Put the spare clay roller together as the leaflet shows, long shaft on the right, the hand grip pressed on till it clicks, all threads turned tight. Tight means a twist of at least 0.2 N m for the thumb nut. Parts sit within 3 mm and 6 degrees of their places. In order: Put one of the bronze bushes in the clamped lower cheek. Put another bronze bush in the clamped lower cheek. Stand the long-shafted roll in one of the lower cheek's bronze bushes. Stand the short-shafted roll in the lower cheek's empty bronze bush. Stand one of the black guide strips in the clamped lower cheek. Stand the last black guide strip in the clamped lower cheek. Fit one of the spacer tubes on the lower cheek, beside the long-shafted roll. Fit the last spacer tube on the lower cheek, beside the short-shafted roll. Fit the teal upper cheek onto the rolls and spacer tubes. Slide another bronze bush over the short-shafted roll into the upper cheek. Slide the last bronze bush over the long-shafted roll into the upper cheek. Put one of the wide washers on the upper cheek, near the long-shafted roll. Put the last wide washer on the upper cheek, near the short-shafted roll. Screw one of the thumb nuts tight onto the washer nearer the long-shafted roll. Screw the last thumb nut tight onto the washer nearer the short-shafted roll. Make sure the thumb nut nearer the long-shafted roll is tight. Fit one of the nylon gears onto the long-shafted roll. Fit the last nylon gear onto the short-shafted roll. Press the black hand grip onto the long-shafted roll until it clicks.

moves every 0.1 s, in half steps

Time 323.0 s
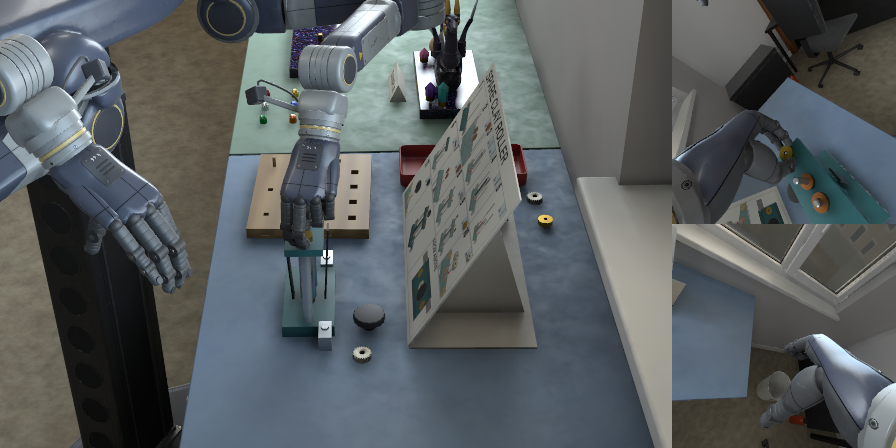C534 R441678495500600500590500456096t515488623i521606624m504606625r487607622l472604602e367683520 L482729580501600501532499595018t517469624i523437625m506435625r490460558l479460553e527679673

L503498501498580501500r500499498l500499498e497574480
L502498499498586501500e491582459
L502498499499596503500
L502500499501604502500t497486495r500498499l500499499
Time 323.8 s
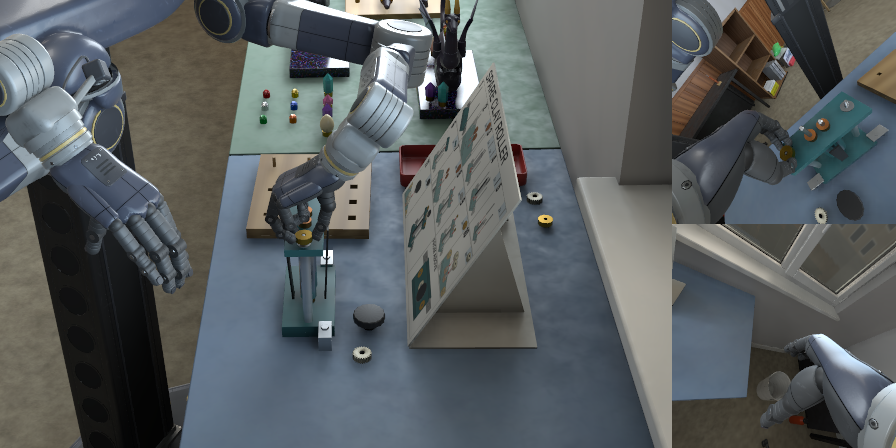C534 R441678495500600500590500456096t515488623i521606624m504606625r487607622l472604602e367683520 L482729580500600500597500476019t518470624i524436625m506435625r490458557l478459551e519691645

L497498499501552502500t500502500i500498500m500497500r500501500
L498498501500516500500t499502500
Lm500499500
hold
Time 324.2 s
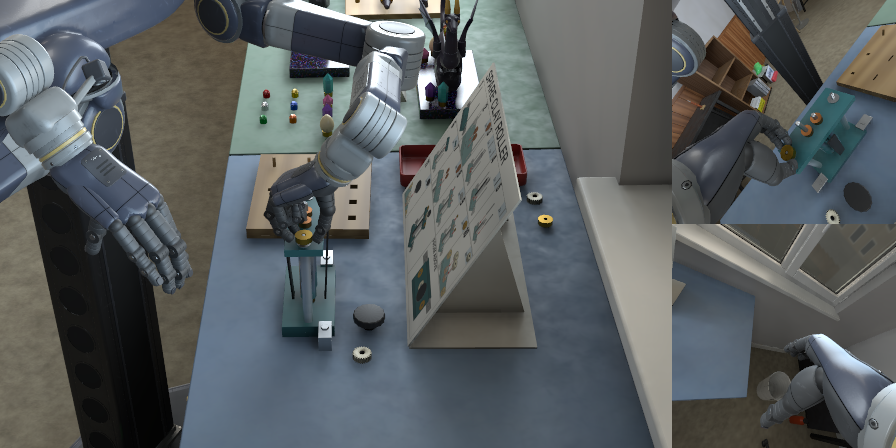C534 R441678495500600500590500456096t515488623i521606624m504606625r487607622l472604602e367683520 L482729579500600500593500462024t518472624i524434625m506433625r491459557l478459552e516688640

hold
L497498502500454500500
L497498502500408500500e538522577
L501498506500390500500e541518597
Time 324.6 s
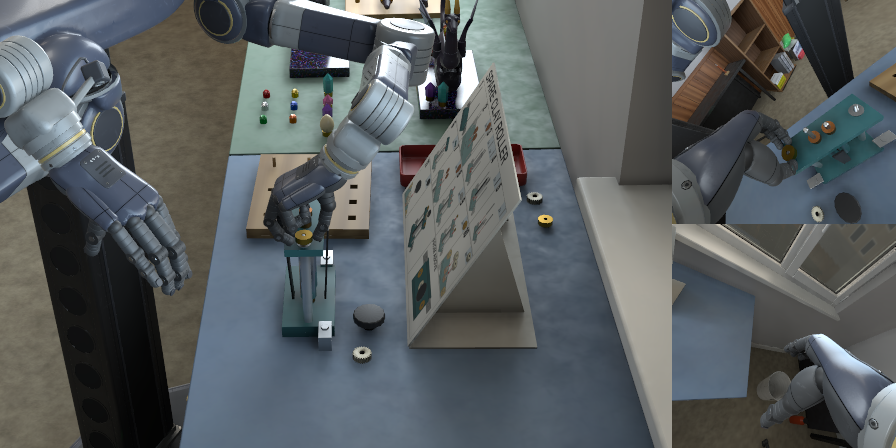C534 R441678495500600500590500456096t515488623i521606624m504606625r487607622l472604602e367683520 L482729579501600500600499505024t517473624i524434625m506433625r491459557l478459552e520691648

L501498506498390501500e534510601
L498498504498392501500
L497498502498394501500e518478578
L498498501498404501500e513448563
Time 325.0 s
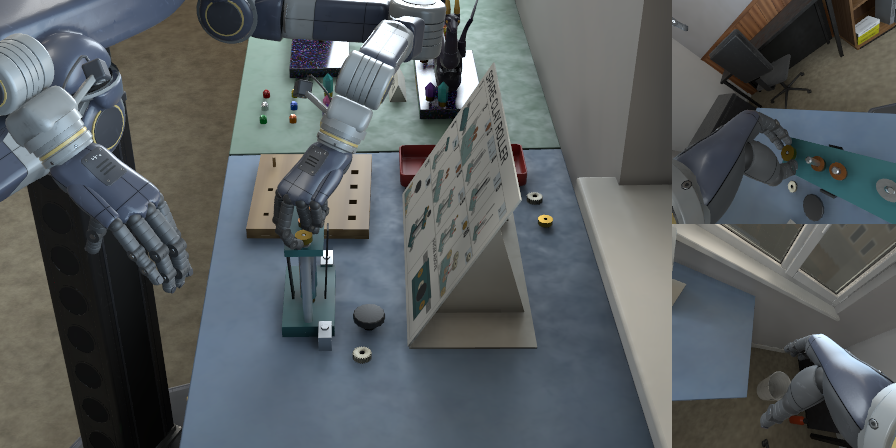C534 R441678495500600500590500456096t515488623i521606624m504606625r487607622l472604602e367683520 L482729579501600500565500576024t517473624i524434625m506433625r491459557l478459552e526690668

L498498504498414501500i500499500r500500501
L498498504499418503500e500434519
L498500504501422502500t499500500r500501502l501500501e497448499
L498500504500424500500t499501500e497474483
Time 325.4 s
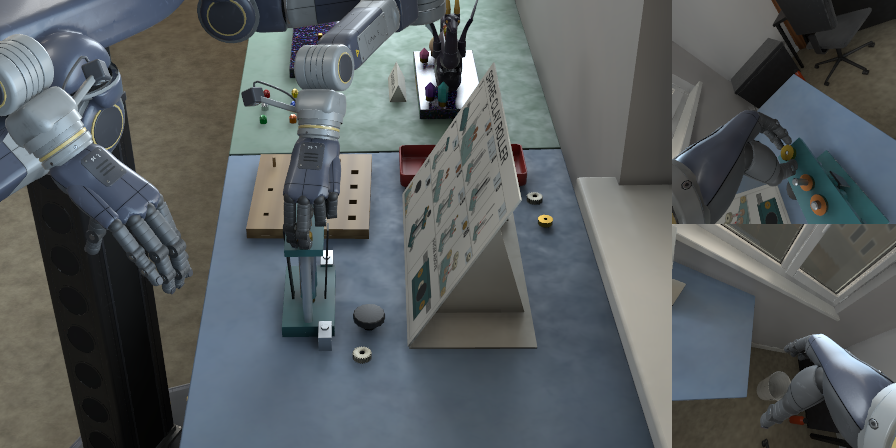C534 R441678495500600500590500456096t515488623i521606624m504606625r487607622l472604602e367683520 L482729580500600500511500599025t517473624i524433625m506433625r491459558l478459552e526676673

L497500502500420500500t499501500r500500504l500500503
L498498501500414500500t499501500m501499500r500500503l500501503
L500498500500408500500t499501500i500499500l500501503
L500498500500400500500t499501500r499500502
